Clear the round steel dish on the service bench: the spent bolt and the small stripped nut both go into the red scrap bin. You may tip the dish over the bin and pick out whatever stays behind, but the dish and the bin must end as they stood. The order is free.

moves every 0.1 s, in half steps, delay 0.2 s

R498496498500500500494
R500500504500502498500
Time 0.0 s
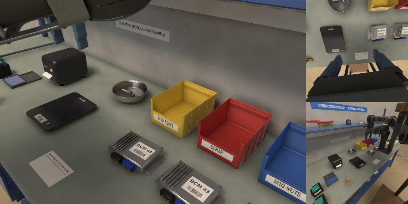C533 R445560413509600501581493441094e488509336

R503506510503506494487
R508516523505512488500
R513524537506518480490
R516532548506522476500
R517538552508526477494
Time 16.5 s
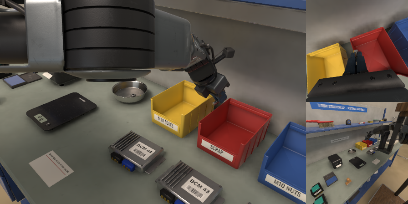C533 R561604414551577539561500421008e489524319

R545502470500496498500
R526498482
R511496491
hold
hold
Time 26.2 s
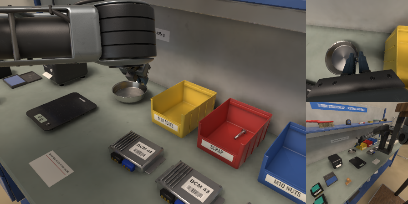C533 R496610461526578557591501458015e490529345

R581476423498516502500
R584490421498516502500
R586496422498516502500
R586498422498516502500
R586498420498518500500
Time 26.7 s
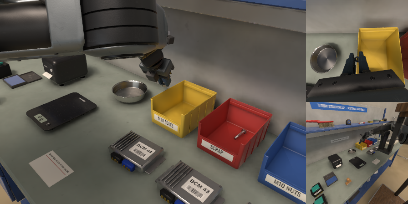C533 R517605442532580551584501446015e490522329

R584498421498518500500
R584498421498518500500e495492465
R586498422498516500500e495492469
R586498422498516500500e495498469
R584498421498518500500e495504469
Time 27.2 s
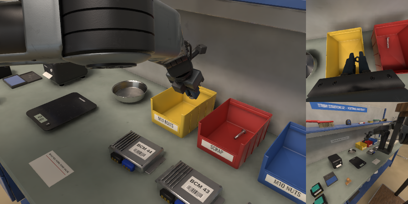C533 R540605421538581544575501434015e489520318

R582496421498518498500e496504476
R575498429500514498500e498506482
R562498441500512498500e497510484
R544496458500510500500
R526496474
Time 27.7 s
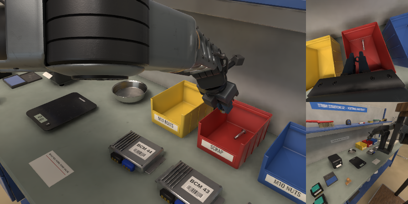C533 R560606403544581538565500424015e488521312

R511496489
R500496496500502498500
hold
hold
R500508502
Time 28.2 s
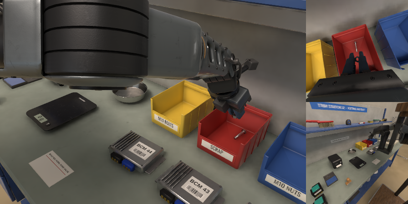C533 R564606399546581537563500422015e488522311

R503524506
R509550509
R515568511e509554531
R517580512
R517578514500502500500
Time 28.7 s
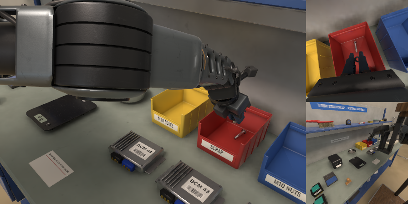C533 R566616401545581537563500422015e489530315

R511570509
R507554507e501544528
R506536503e500528520
R502522502500500498516e501520514
R500508500e499508506
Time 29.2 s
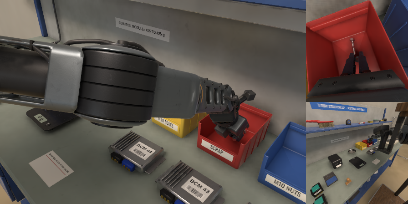C533 R570633404545581537562501422015e490543322

hold
hold
hold
hold
hold
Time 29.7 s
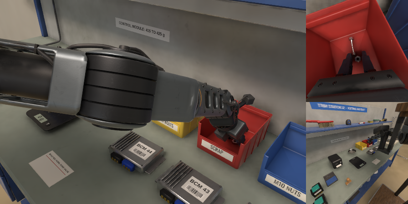C533 R570634404546581537562500422031e490544323

hold
R494480497
R491460493
R485430487
R476410482500500500540
R466396477500500500540e492420451
R459398470500500502540e487414449
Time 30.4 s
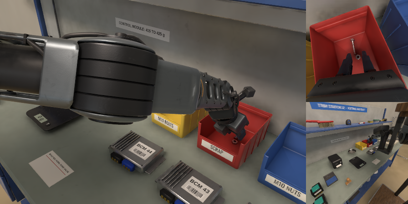C533 R567622401546581537562500422031e490535317

R451404461500500502540e479416442
R446410457500500500540e473420439
R444428457500500500540
R447442461500498502537
R461460470
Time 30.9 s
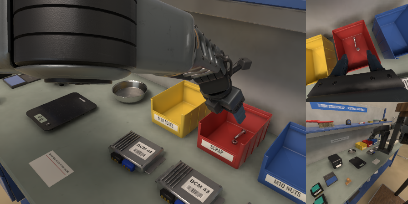C533 R555600392547581536562500421066e484514302

R474474481
R487488493500500500500
hold
hold
hold
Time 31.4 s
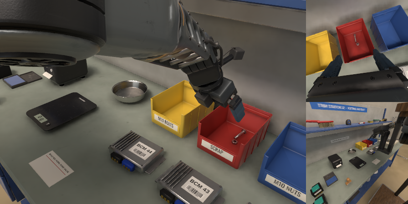C533 R550594388546581536562500422094e480509296

hold
hold
hold
hold
hold
